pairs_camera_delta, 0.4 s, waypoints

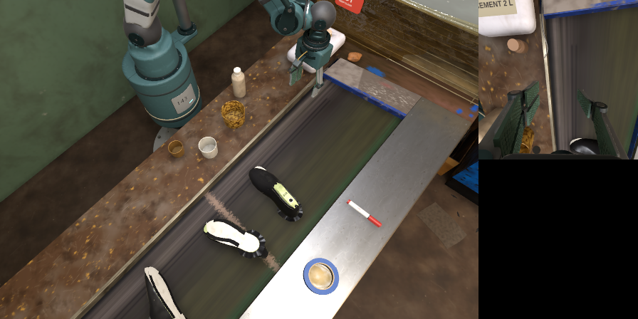R 263 -297 1131, 4 45 89, 67 65 -36, 90. Camera 1040, -8 -43 -90

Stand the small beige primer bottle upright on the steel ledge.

position x=+3 y=-136 z=+88 rotation rx=+0.3 ry=-9.3 rz=-16.8
